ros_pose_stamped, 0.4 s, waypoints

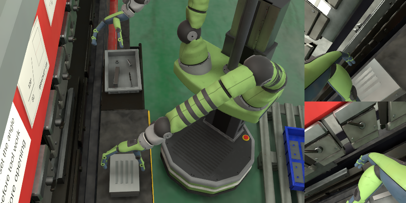R 479 -371 297, 70 38 -60, 32 -92 -21, 118, tips 15 -28 141, 23 110 144, 6 110 144. L 780 19 95, 35 7 -93, -65 73 -19, 118, tips 15 33 138, 23 -116 141, 6 -115 141. Camera 1189 494 1275, -48 -41 -78, -67 74 2
right_pose: {position: {x: 0.4791, y: -0.3711, z: 0.2967}, orientation: {x: -0.888, y: -0.102, z: -0.416, w: 0.168}}
right_gripper: {position: 0.1181}
right_thumb: {thumb_x: 0.0151, thumb_y: -0.0277, thumb_z: 0.1408}
right_index: {index_x: 0.0232, index_y: 0.1102, index_z: 0.1438}
right_middle: {middle_x: 0.0062, middle_y: 0.1104, middle_z: 0.1438}
left_pose: {position: {x: 0.7803, y: 0.0192, z: 0.0955}, orientation: {x: -0.364, y: 0.913, z: -0.032, w: 0.179}}
left_gripper: {position: 0.1181}
left_thumb: {thumb_x: 0.0150, thumb_y: 0.0329, thumb_z: 0.1382}
left_index: {index_x: 0.0232, index_y: -0.1159, index_z: 0.1413}
left_middle: {middle_x: 0.0062, middle_y: -0.1153, middle_z: 0.1410}

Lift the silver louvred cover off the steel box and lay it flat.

right_pose: {position: {x: 0.4791, y: -0.3710, z: 0.2968}, orientation: {x: -0.888, y: -0.102, z: -0.416, w: 0.168}}
left_pose: {position: {x: 0.7836, y: 0.0211, z: 0.0366}, orientation: {x: -0.363, y: 0.913, z: -0.027, w: 0.181}}
left_thumb: {thumb_x: 0.0152, thumb_y: 0.0330, thumb_z: 0.1382}
left_index: {index_x: 0.0231, index_y: -0.1160, index_z: 0.1411}
left_middle: {middle_x: 0.0062, middle_y: -0.1158, middle_z: 0.1409}
